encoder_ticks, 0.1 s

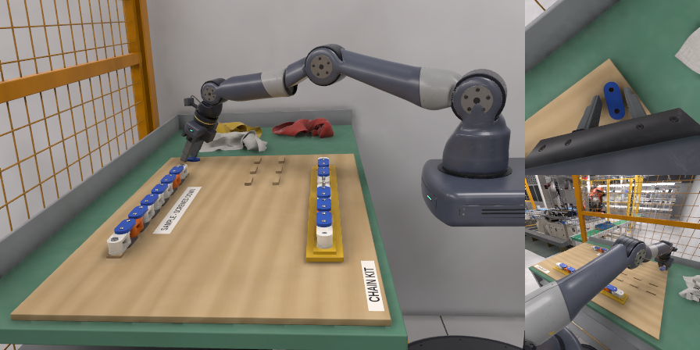R joints 19 83 14 -1 52 2, 818 -259 28, 47 -18 -86, -34 -94 1, 42. Torso joints 505. Base. Camera 398 1256 422, 13 -95 -29, -99 -12 -5
2260,2993,2209,2036,2645,2065,42,505,0,0,2048

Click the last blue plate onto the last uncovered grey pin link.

2261,2995,2207,2036,2645,2064,42,505,0,0,2048
